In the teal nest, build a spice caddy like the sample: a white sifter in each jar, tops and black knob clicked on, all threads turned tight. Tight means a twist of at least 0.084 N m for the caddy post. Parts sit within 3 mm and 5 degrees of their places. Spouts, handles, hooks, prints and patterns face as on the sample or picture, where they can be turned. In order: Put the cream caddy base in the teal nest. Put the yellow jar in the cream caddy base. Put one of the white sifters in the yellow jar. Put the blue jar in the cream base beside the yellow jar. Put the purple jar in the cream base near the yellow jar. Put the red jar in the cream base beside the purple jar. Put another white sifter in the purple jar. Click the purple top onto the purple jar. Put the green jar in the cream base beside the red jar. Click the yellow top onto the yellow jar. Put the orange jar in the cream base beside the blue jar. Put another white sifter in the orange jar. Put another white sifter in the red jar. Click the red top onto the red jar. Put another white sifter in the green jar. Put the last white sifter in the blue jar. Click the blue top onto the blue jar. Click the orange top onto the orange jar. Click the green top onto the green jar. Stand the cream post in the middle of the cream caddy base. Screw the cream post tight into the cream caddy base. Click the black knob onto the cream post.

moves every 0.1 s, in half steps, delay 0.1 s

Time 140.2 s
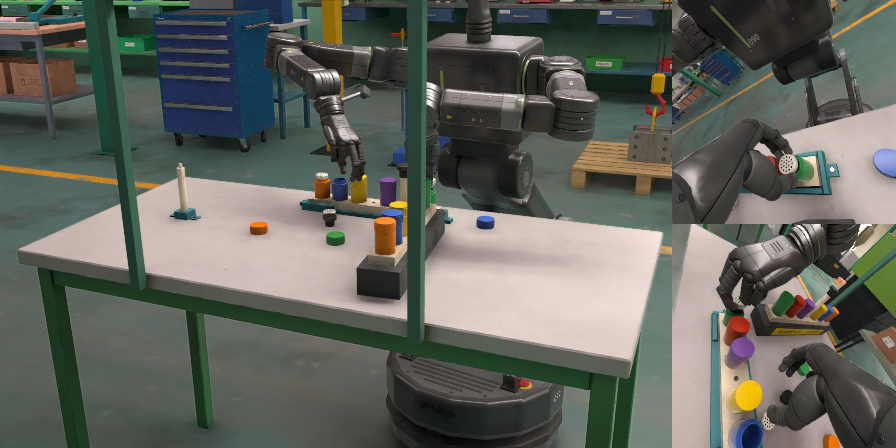C520 R504633704501600500546500411052t515513624i523580626m507580625r490540566l479539559e462572796 L550634694500600500495500400023t515475624i524436625m506436625r490457556l478458551e621590656

R466532503500460500500
R466538505500462500500
R470542504498466501500
R476542505499472502500
R482536503501478502500e500518485
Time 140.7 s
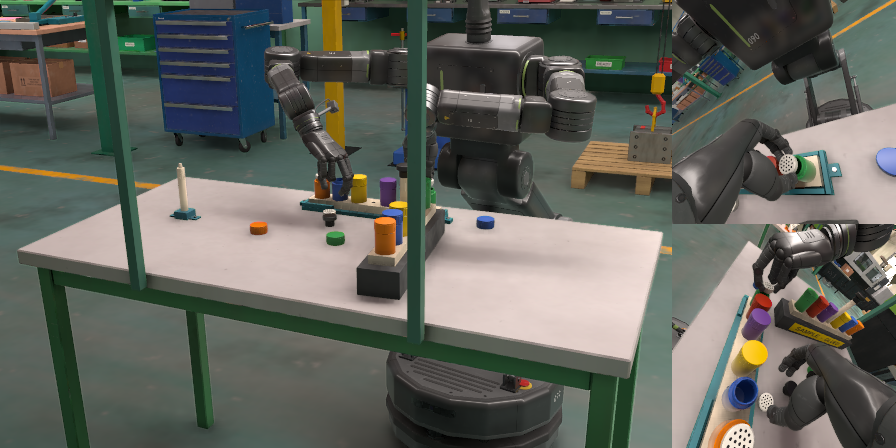C520 R495642705501600500571499430052t515513624i523580626m507580625r490540566l479539559e461582795 L550634695501600500495500400023t515475624i524436625m506436625r490457556l478458551e619591656

R486528502501484502500e501512487
R492522502500490500500e501510489
R497514503500494500500 L502498499
hold
R500500500
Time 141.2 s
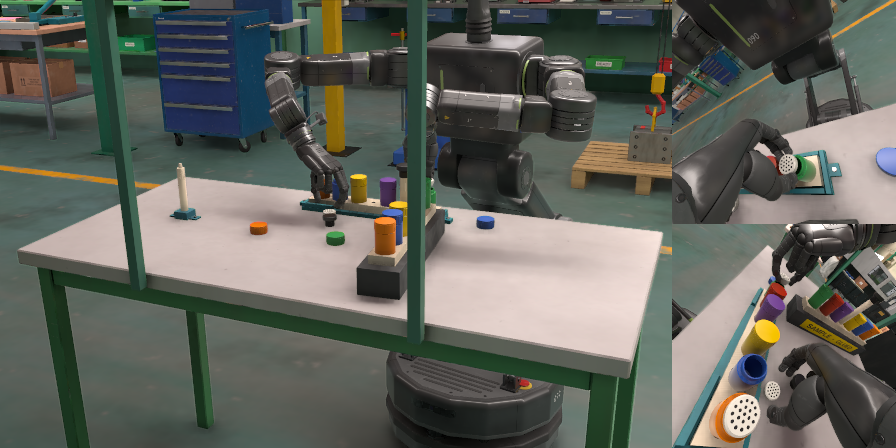C520 R492649705500600500578500438052t515513624i523580626m507580625r490540566l479539559e461585793 L550634695500600500495500400023t515475624i524436625m506436625r490457556l478458551e619590656

hold
hold
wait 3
R506496498 L507498502
hold
hold
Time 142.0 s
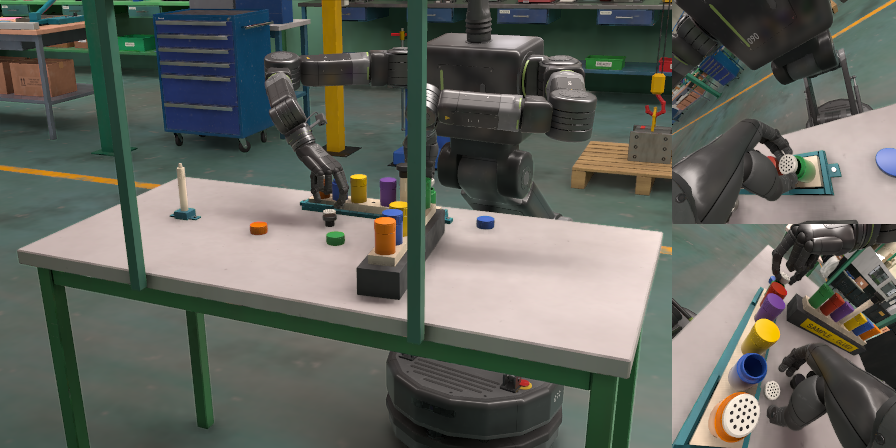C520 R492649705500600500578500438052t515513624i523580626m507580625r490540566l479539559e461585793 L550634695501600500495500400023t515475624i524436625m506436625r490457556l478458551e620591656

R502498501
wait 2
R502510501t500505500i500495500m500495500 L502500501t501478493i498511496m500509496
R502522501 L501502502t502471490i498515495m500513495
R502530499t500505500i500495500m500495500 L501506502t502470489
R502528499t500504500i500494500m500495500 L500508500t503470489
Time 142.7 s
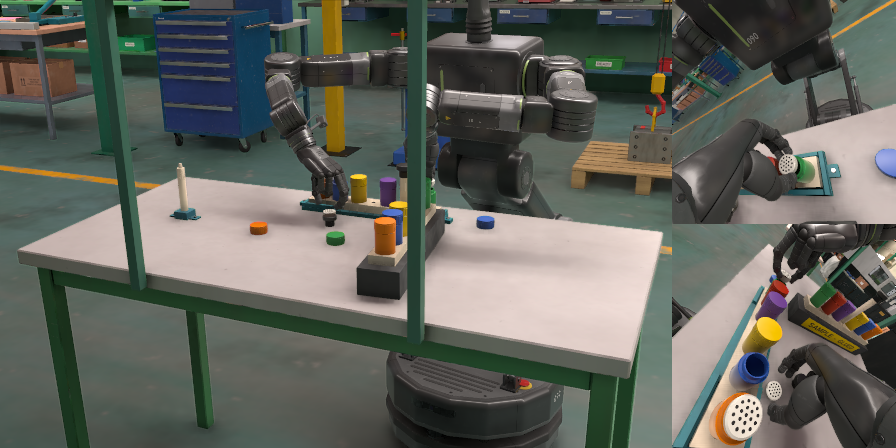C520 R492651705500600500578500438045t515517624i523576626m507576625r490540566l479539559e461586792 L550635695501600500495500400023t514474624i524436625m506436625r490457556l478458551e620591656

R502520499t500504500i500494500m500495500 L502508499i497516494m499514494
R502510501t500504500i500494500m500495500 L502508501
Rt500504500i500494500m500495500 L502510501
Rt500504500i500494500m500495500 L502512501
Rt500505500i500494500m500495500 L502514499
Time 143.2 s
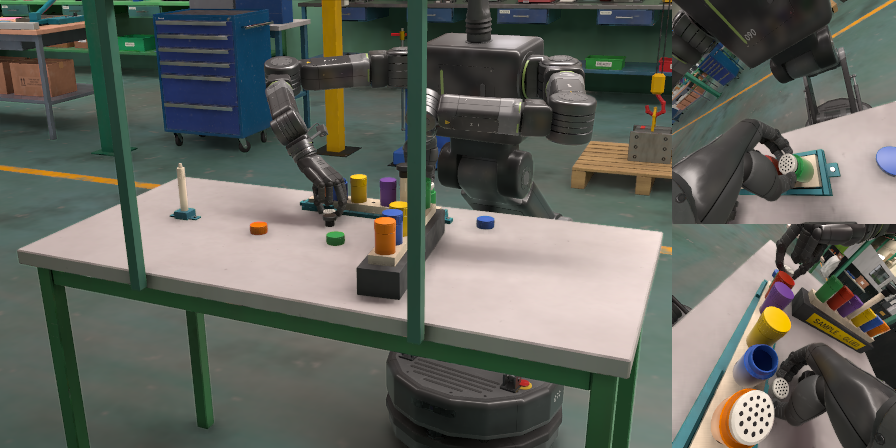C520 R492656705500600500578500438031t515522624i523567626m507569625r490540566l479539559e462589792 L550637695500600500495500400022t514473624i524436625m506436625r490457556l478458551e620592656

R500500500t500502500i500499500m500495500 L502516499
Rt500500499m500498500 L502518499
Rt501513497i499492498m499496498r500500499l500500499 L502520499
Rt502524493i498487496m499491496r500500497l500500497 L502518499498500501500
Rt502524493 L502518499
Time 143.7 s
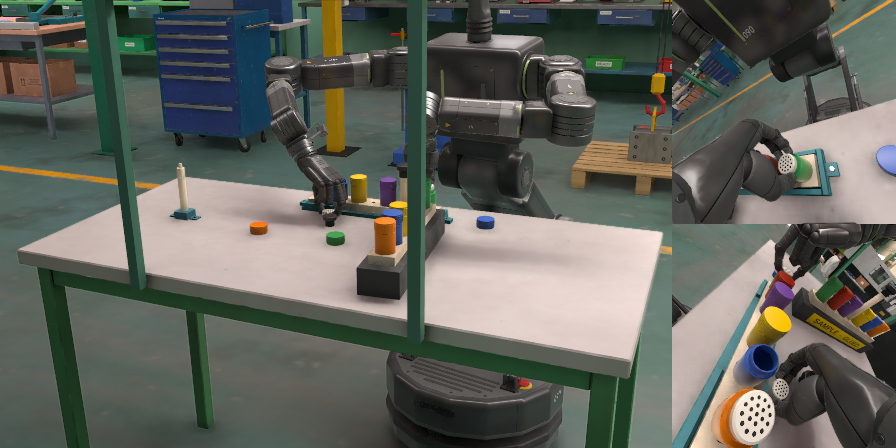C520 R492656705500600500578500438027t515523624i524565626m507565625r490540566l479539559e462589791 L550638695500600500495500400022t514474624i524437625m506437625r490457556l478458551e620593656

Ri498487496m500491496r500500497l501501497
Rt503523493m500490496r500500497
Rt503524493r500500497l501501498
Rr500500497l500500498
Rt503525492i498486495l500500498
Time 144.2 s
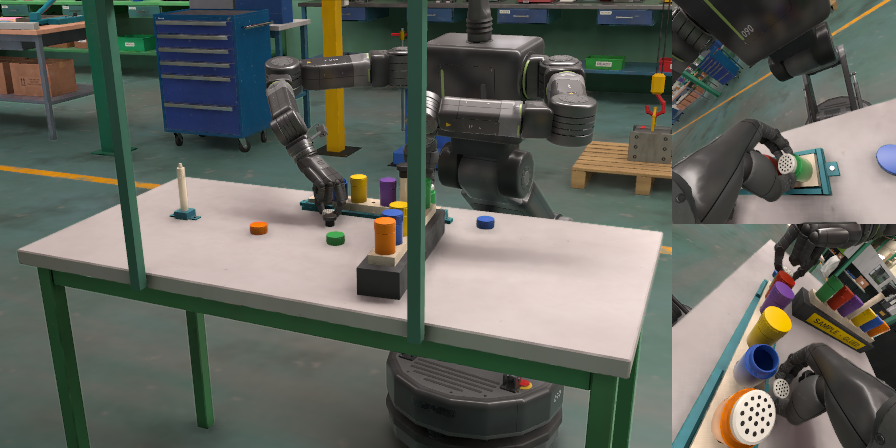C520 R492656705500600500578500438023t515526624i524563626m506564625r490540561l479540555e462589791 L550639695499600500495500400022t513474624i524437625m506437625r490457556l478458551e620593656

Rm499489496r500501497l500500498
Rt503526492l500501498
Rt503527491r500501498
Ri498485495m500489495r500501498l500501499
Rt503528491m500488495
Rr499501499
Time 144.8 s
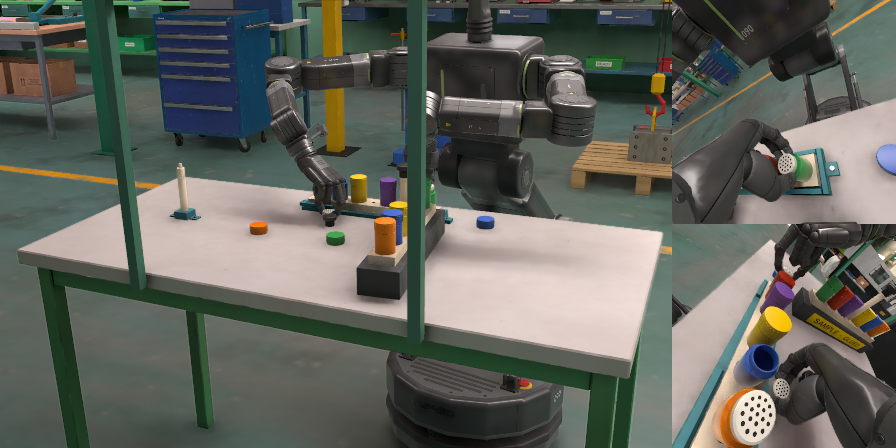C520 R492656705500600500578500438023t515526624i524563626m506564625r490541557l478541552e462589791 L550639695499600500495500400022t513474624i524437625m506437625r490457556l478458551e620593656

Rt504529490r499502499 Lt505465486i497518494m500517493
Rt504530489i496484494m500487494 L502522499t506463484i497518493m500517492
L502524499
Rt504531489 L504526499i496519493
L504526499
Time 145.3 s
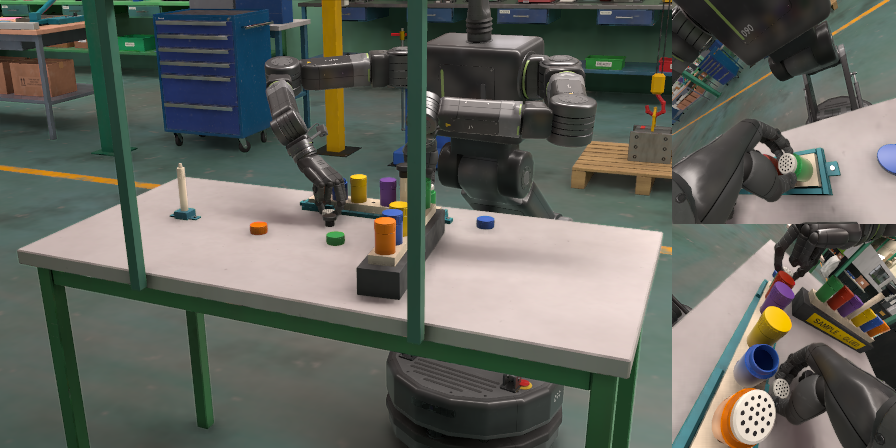C520 R492656705500600500578500438023t515526624i523563626m506564625r490543556l478542551e462589791 L550639695499600500495500400022t514474624i525437625m507437624r490457556l478458551e620593656

hold
hold
R500492500t504528490i498485494m499489495 L503510497t502480494i498509497m499509497
R500484500t503525492i498486495m499490496 L503498497t500499500i500500501m500501500
R502466501500504500500t503524493i498487496 L504496499t500501500i500499500m500499500
R505452505500508500500t503522493m500491496 L504498501500500500500t500502500i500499500m500499500
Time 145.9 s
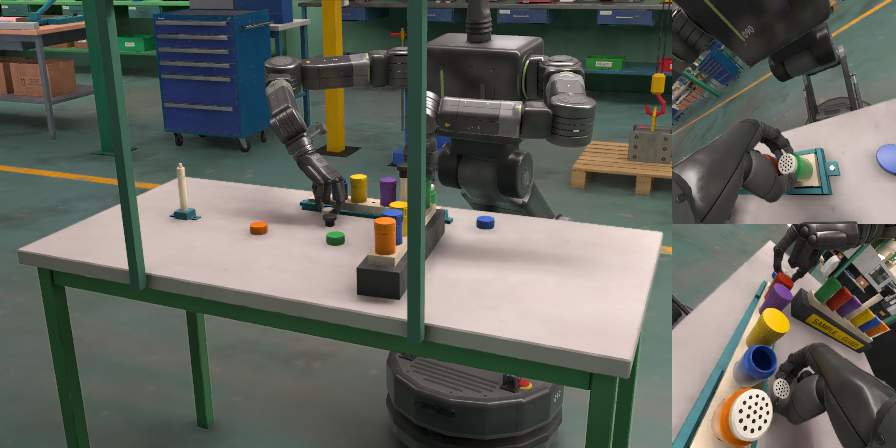C520 R492654705500600500578500438023t515526624i523563625m505564625r490543556l478542551e461588792 L550638695500600500495500400025t514476624i526436626m507436624r490457556l478458551e620593656

R507436509500514500500t503521494i498488496m500492497e498464523 L504496501t500502499i500498499m500498499
R508426512500520500500 Lt500502500i500498500m500498500
R510426514500526500500t502520494 L504492501t501507500i499491500m500491500r500502503l501502502
R511430518500530500500i499488496 L506488498t501510500i499486500m500486501r500503504l501502503
R512444520500532500500 L512482497t501509500i499487500m500487501r500502507l501502505
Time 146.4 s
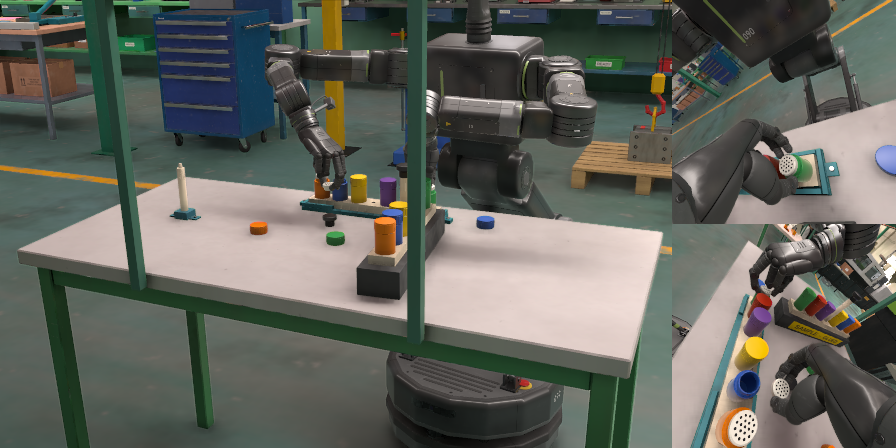C520 R493639707500600500569500427023t515526624i523563626m505564625r490543556l478542551e461581798 L550638695500600500495500400033t514479624i525432625m507432624r490458557l478459552e620593656

R512458520500534500500t501519495 L521480492500498500500i499492500l500501504e520486496
R512474520500536500500 L535484486r500500504e536486494
R514482519500536500500 L548488478500496500500m500499500l500500502
R514492519502536499500 L561498472500496500500t500500501r500500502
R514496519500536500500e504486520 L570508468500494500500l501500502
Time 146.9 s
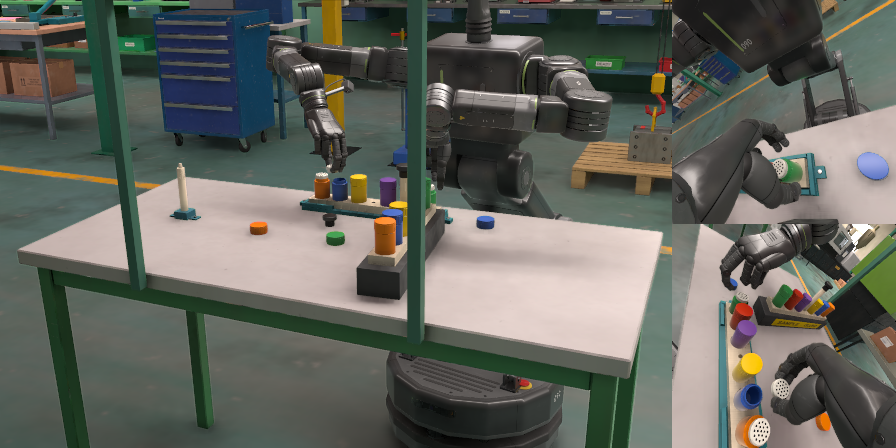C520 R495630712500600499544499410023t514525624i524563625m505564625r490543556l478542551e462575807 L556634692500600500496500400055t515488624i524419625m507419625r490460564l478461557e627591655

R512502520500536500500 L576524466500494500500
R512506520500534500500t503519495i498489497m501493497 L576534468500494500500r500500501
R509510516500530500500 L568540470
R508514514502526499500 L557540475500496500500e561508510
R507516510502520499500 L545538481
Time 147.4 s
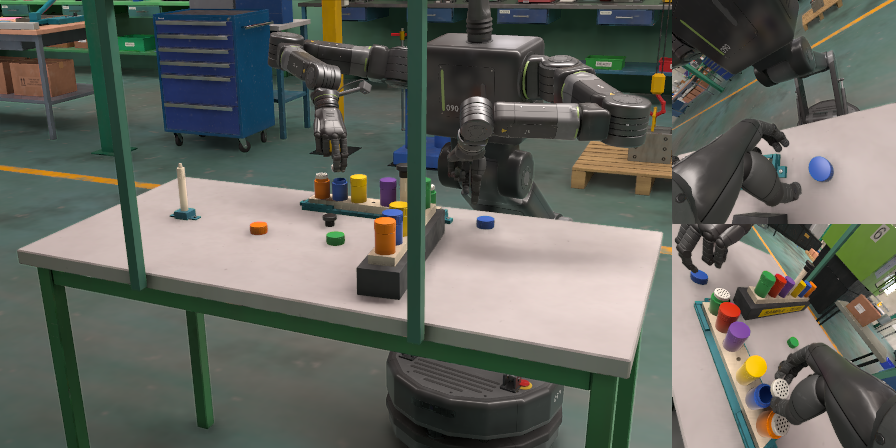C520 R498631716500600499516499401023t515525624i524563626m506564625r490543556l478542551e463574812 L574640684499600500501500400055t515488625i524419625m507419625r490460566l479461559e647594656

R505514509500514500500 L532530487500498500500
R504510507500510500500 L521522492
R504508505 L511514495
hold
hold
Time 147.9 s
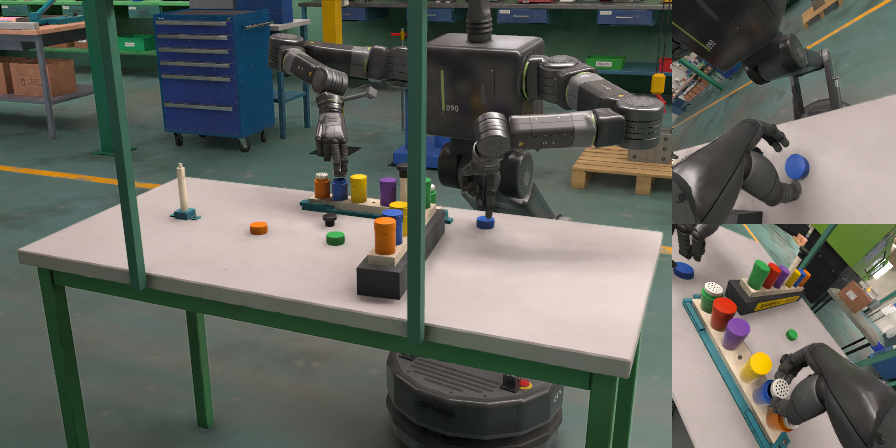C520 R499634718500600500504500400023t515525624i525563626m507564625r490543556l478542551e463575813 L582648680500600500503500400055t515488625i524419625m507419625r490460566l479461559e655596658

L501498502
R501498502
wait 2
R500500500t504523493i497487495m499491496 L501510502t500497500i500503500m500503500
R502502499t504530489i496483493m499487494 L501522504t500495500i500505500m500505500
R502506499t504531488 L503532503i500505500m500505500
R502506499 L502532501t500495500i500505500m500505500
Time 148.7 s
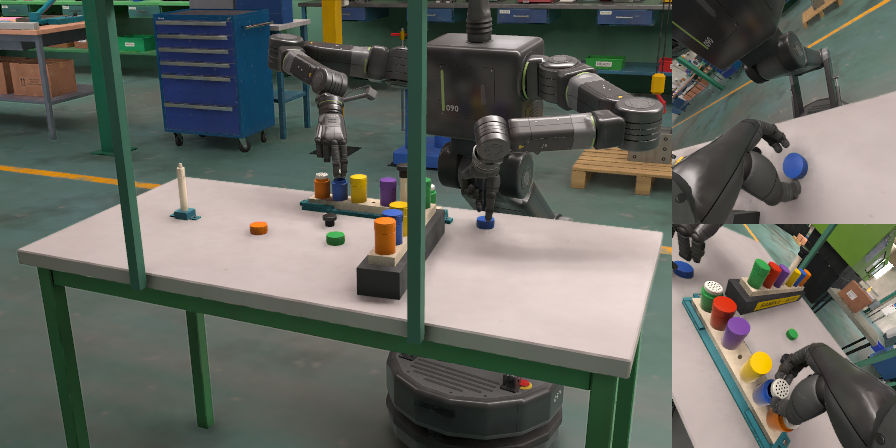C520 R499635718500600500504500400023t515525624i524563626m506564624r490543556l478542551e462575812 L582650681500600500503500400050t515486625i524421625m507421625r490460566l479461559e655597658

R502508499 L502522501t500496500i500505500m500505500
R502508501 L501512502t500496500i500505500m500505500
R501510502 Lt500495500i500505500m500505500
R501510502 Lt500495500i500505500m500505500
R501514502 Lt500499499i499500500m499500500
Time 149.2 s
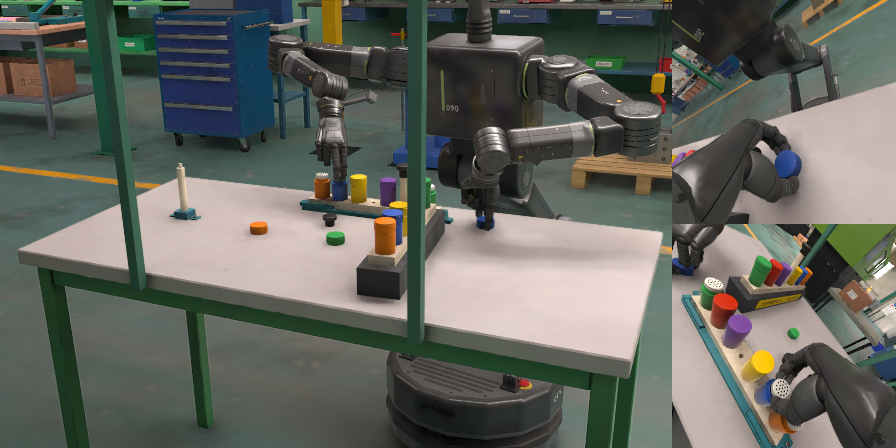C520 R499637718500600500504500400023t515526624i523563626m506564624r490543556l478542551e462576812 L582656681500600500503500400037t515480625i524428625m507428625r490460566l479461559e654599658

R501518502 Lt501487497i499505499m500505498r500500499l500500499
R501522502 Lt502475493i499510497m500510496r500500497l500500498
R499524502t503531489m500489496 L500498500499500498500t503468490i499515496m500515495l501500497
R499520504 Li498515496r500500497
Ri499485495m499488496 Li498516495m499515494r500500497l501499497
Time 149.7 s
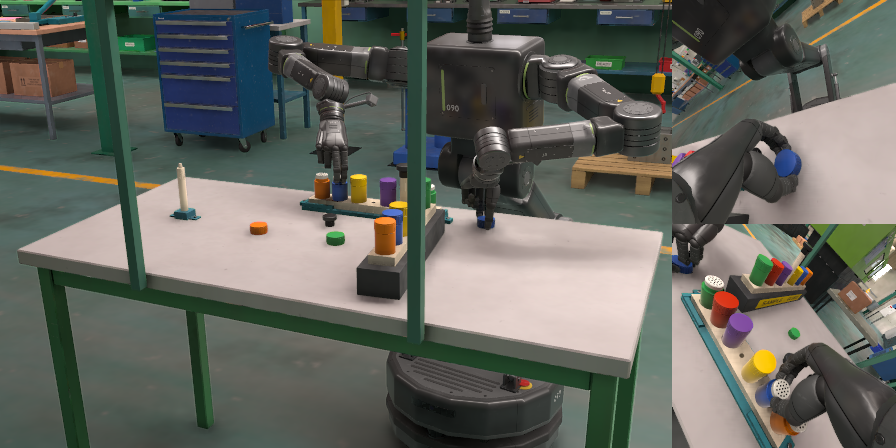C520 R499638718500600499504499400022t515525624i523562625m506563623r490543556l478542551e462577811 L582656681500600500503500400032t515477624i524430625m507430625r490460564l479461557e654599658

Lr500500497
Li498516496r500500497l500500498
Lm499514495r500500497l500500498
hold
hold
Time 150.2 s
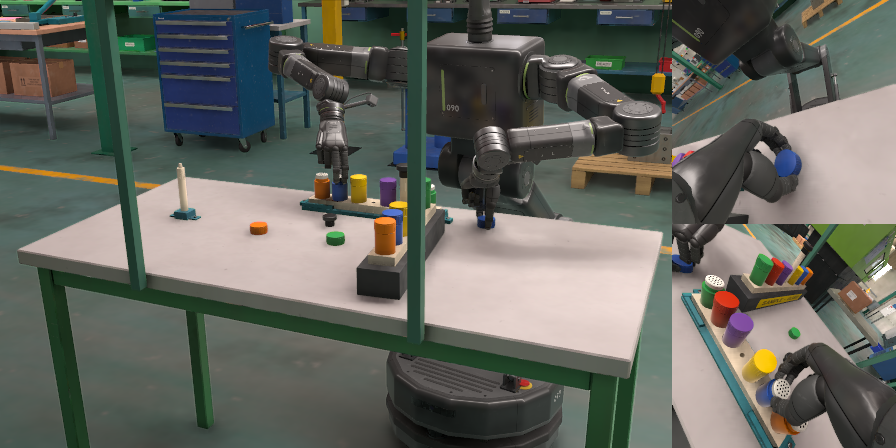C520 R499639718500600499504499400022t515526624i524562625m505563624r490543556l478542551e462577811 L582656681500600500503500400032t515477624i524430625m506431625r490460559l479461554e654599658

L495500497r500499498l500499499
hold
hold
Lr500499499l500499499
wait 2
R499520502t504537485i496482493m500485494 Lr499499499
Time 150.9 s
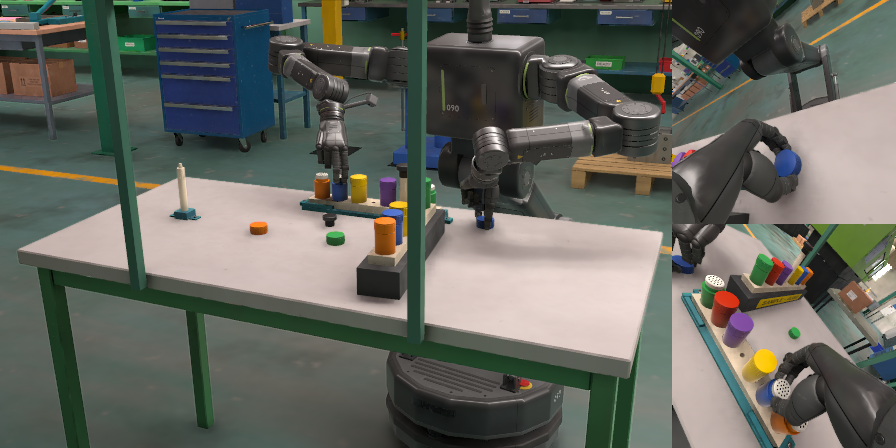C520 R499639718500600499504499400022t515526624i524562625m505563624r490543556l478542551e462577811 L582656681500600500503500400032t515477624i524430625m506431625r490458556l478459551e654599658

R499522502t504538484m500484493
R499524502i497481493
R497526503
R497528503502502499500
hold
R499528502
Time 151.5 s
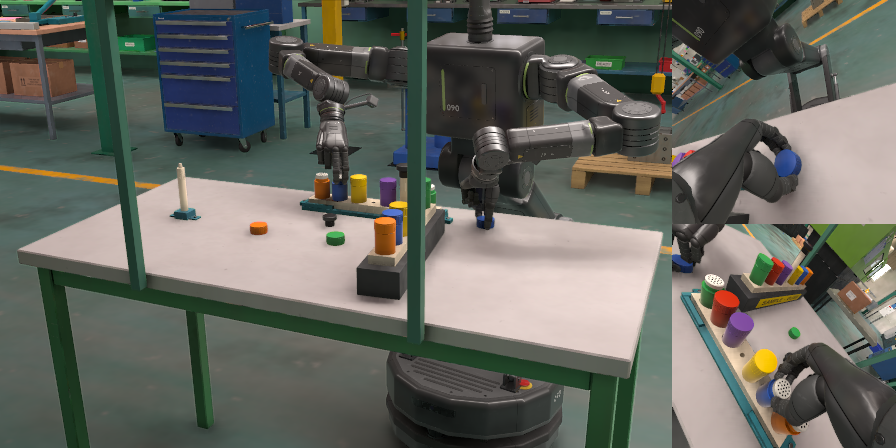C520 R499639718500600499503499400021t515525624i525561625m505563623r490543556l478542551e462577811 L582656681500600500503500400032t515477624i524430625m506431625r490458556l478459551e654599658

hold
hold
R497510505t503530490i497487495m501488496
R497498505t501511498i499495499m500496499e502490499
R499496502t500499500i499500500m500500499
Rt500498500i500501500m499501500
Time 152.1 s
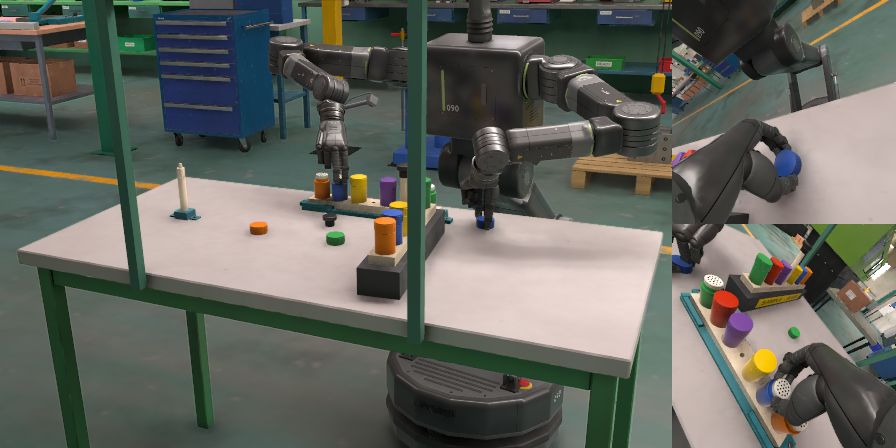C520 R499639718500600499503499400022t515525624i525561625m505563624r490543556l478542551e462577812 L582656681500600500503500400032t515477624i524430625m506431625r490458556l478459551e654599658

R501498502t500498500i500501500m500501500
R501496502t500498500i500502500m500502500
R501490502t500496499i500507499m500506500r500499501l500499501
R501486502t500494500i499513500m501512501l500500503
R502478501t500496500i499510500m501509501r500498506l500499504
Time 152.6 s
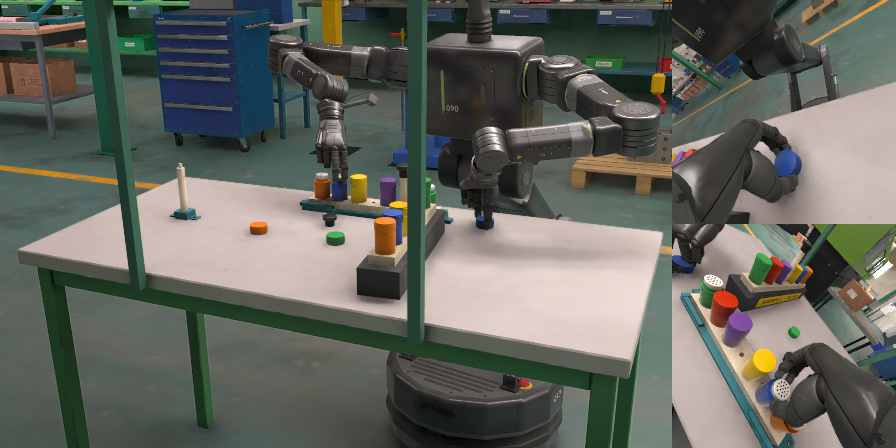C520 R499638718500600500503500400030t514521624i525565625m505567624r490543556l478542551e462576812 L581656680500600500503500400032t515477624i524430625m506431625r490458556l478459551e654599658

R502474501t500499500m501504501r500499504
R502476501t501501500r500498506l501498505
R501482502r500499505l501498503
Rl501499503
hold
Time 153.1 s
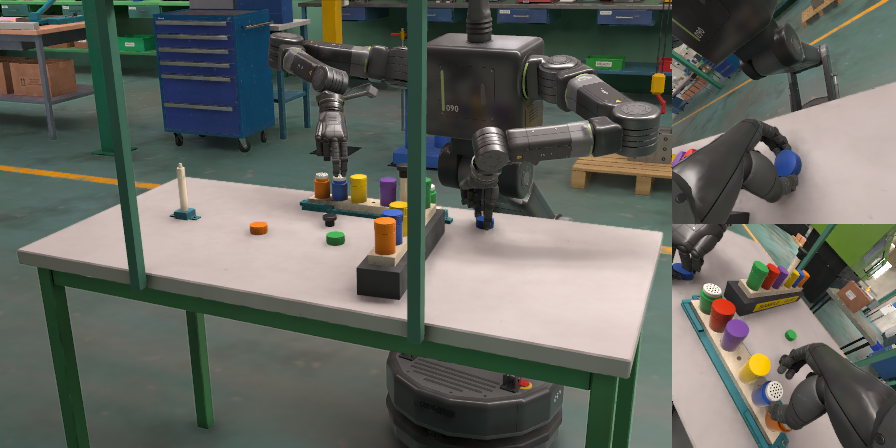C520 R499633718500600500503500400042t515518624i524575625m506575625r490540564l478539558e463574812 L581656680500600500503500400032t515477624i524430625m506431625r490458556l478459551e654599658

Rr500500501
hold
Lt502470490i498517495m500514495r500499500
Rt500505500i500495500m501495500
Rt500510500i500489500m501489500
Rt500511500i500488500m500488500
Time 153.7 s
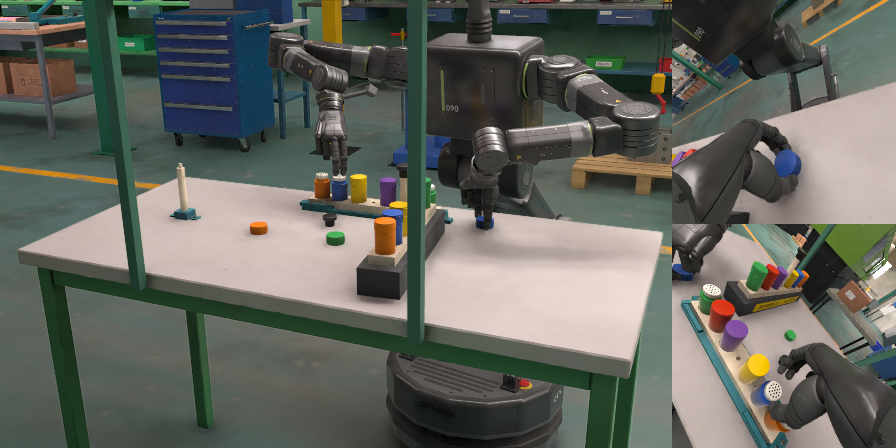C520 R499633718500600500503500400042t515518624i524575625m506575625r490540566l479539559e463574813 L581656680500600500503500400032t514477624i524430625m506431625r490457556l478459551e654599658

Rt500510500i500493500m500495500
Rt500502500i499495500m500495500
Rt500502500
Rt500502500i500498500
Rt500504499i500498499m500499499
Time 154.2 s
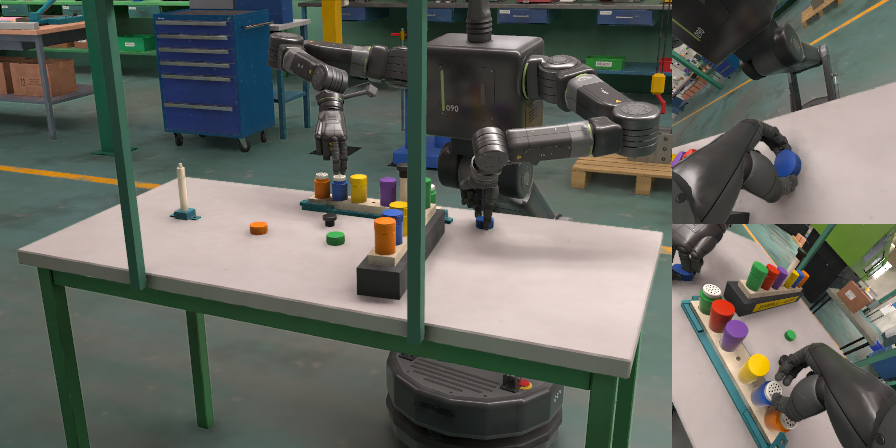C520 R499633718500600500503500400017t515530624i524562625m507562625r490540566l479539559e463574813 L581656681500600500503500400032t514477624i524430625m506431625r490457556l478459551e654599658

Rt500501500i500499500m500499500
Rt500502500i500498500m500498500
Rt500508498i499496499m499495499r500501498l500500499
Rt500500501i500501500m500501500r500500501l500500501
Rr500500501
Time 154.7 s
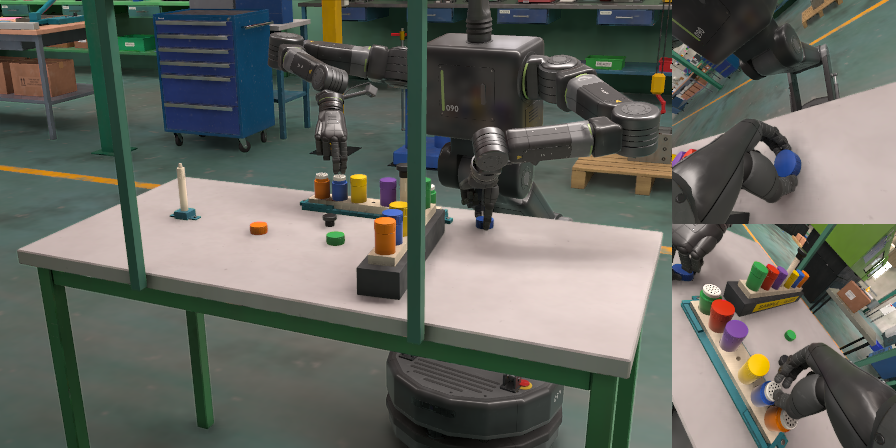C520 R499633718500600500503500400005t515537623i523557625m506557625r490541565l478539559e463574812 L581656680500600500503500400032t514477624i524430625m506431625r490457556l478459551e654599658

hold
R502500501t500499500
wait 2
R501498502
hold
R501498504
R501502504 Lt504470490
